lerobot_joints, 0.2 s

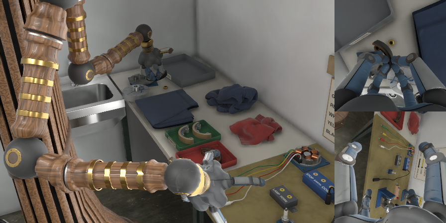R joints -49 -34 79 106 78 -82 -12, 460 -479 205, 48 55 -68, 88 -31 37, 195, tips 0 -110 179, 109 0 179, 0 109 179, -109 0 179. L joints 21 -8 25 110 -1 -84 85, 391 615 90, 17 28 -95, 65 -75 -10, 13, tips 0 16 177, 17 0 177, 1 -16 177, -15 2 177. Torso joints 580. Base. Camera 219 -1336 962, 10 87 -49, 99 -14 -5
{"right_j1.pos": -48.6, "right_j2.pos": -33.7, "right_j3.pos": 78.7, "right_j4.pos": 106.1, "right_j5.pos": 77.8, "right_j6.pos": -81.9, "right_j7.pos": -12.3, "right_grip.pos": 100, "right_thumb_x.pos": 0.0, "right_thumb_y.pos": -109.6, "right_thumb_z.pos": 178.9, "right_index_x.pos": 109.4, "right_index_y.pos": 0.0, "right_index_z.pos": 179.0, "right_middle_x.pos": 0.0, "right_middle_y.pos": 109.4, "right_middle_z.pos": 179.0, "right_ring_x.pos": -109.4, "right_ring_y.pos": 0.0, "right_ring_z.pos": 179.0, "left_j1.pos": 20.8, "left_j2.pos": -8.1, "left_j3.pos": 24.6, "left_j4.pos": 109.7, "left_j5.pos": -1.0, "left_j6.pos": -83.9, "left_j7.pos": 85.2, "left_grip.pos": 7, "left_thumb_x.pos": 0.0, "left_thumb_y.pos": 16.4, "left_thumb_z.pos": 176.9, "left_index_x.pos": 17.0, "left_index_y.pos": -0.5, "left_index_z.pos": 177.3, "left_middle_x.pos": 1.1, "left_middle_y.pos": -16.4, "left_middle_z.pos": 177.1, "left_ring_x.pos": -15.4, "left_ring_y.pos": 1.7, "left_ring_z.pos": 176.7, "t1.pos": 580.3, "forward.pos": 0.0, "left.pos": 0.0, "turn_left.pos": 0.0}

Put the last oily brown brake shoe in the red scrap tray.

{"right_j1.pos": -48.7, "right_j2.pos": -33.7, "right_j3.pos": 78.7, "right_j4.pos": 106.1, "right_j5.pos": 77.8, "right_j6.pos": -81.8, "right_j7.pos": -12.3, "right_grip.pos": 100, "right_thumb_x.pos": 0.0, "right_thumb_y.pos": -109.6, "right_thumb_z.pos": 178.9, "right_index_x.pos": 109.4, "right_index_y.pos": 0.0, "right_index_z.pos": 179.0, "right_middle_x.pos": 0.0, "right_middle_y.pos": 109.4, "right_middle_z.pos": 179.0, "right_ring_x.pos": -109.4, "right_ring_y.pos": 0.0, "right_ring_z.pos": 179.0, "left_j1.pos": 18.5, "left_j2.pos": -13.2, "left_j3.pos": 20.5, "left_j4.pos": 113.0, "left_j5.pos": 1.3, "left_j6.pos": -76.1, "left_j7.pos": 87.5, "left_grip.pos": 0, "left_thumb_x.pos": 0.0, "left_thumb_y.pos": 5.1, "left_thumb_z.pos": 169.4, "left_index_x.pos": -3.0, "left_index_y.pos": 5.4, "left_index_z.pos": 165.3, "left_middle_x.pos": -1.3, "left_middle_y.pos": 1.7, "left_middle_z.pos": 166.0, "left_ring_x.pos": 1.6, "left_ring_y.pos": -5.2, "left_ring_z.pos": 166.7, "t1.pos": 580.4, "forward.pos": 0.0, "left.pos": 0.1, "turn_left.pos": 0.0}
